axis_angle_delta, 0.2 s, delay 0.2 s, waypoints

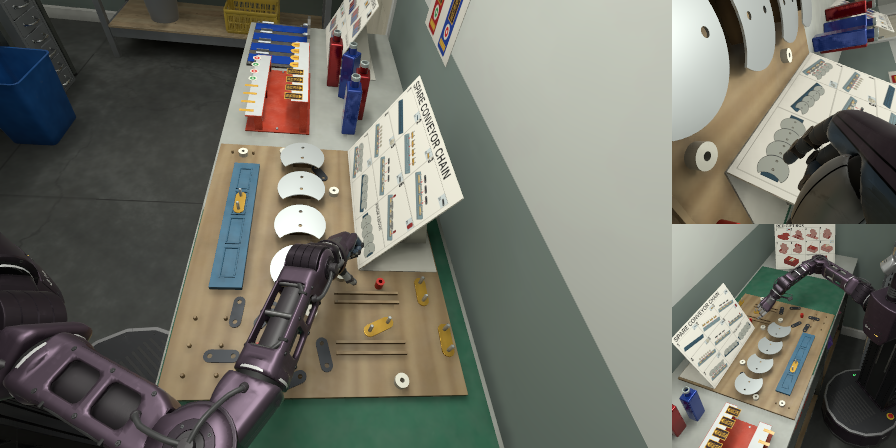R 525 -402 923, 37 -44 -82, 76 65 0, 44, tips 13 1 104, 13 78 105, 5 37 62, -9 34 55, -18 33 50. Base. Camera 177 -561 1527, 53 32 -78, 63 -77 11

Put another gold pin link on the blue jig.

position: 4.0 -9.7 0.0; rotation: -0.78 -0.63 0.01 4.8; gripper: 4.3; thumb: 0.0 0.0 0.0; index: 0.0 0.1 0.0; middle: 0.0 0.0 0.0; ring: 0.0 0.0 0.0; little: 0.0 0.0 0.0
base: 0.0 -0.1 0.0
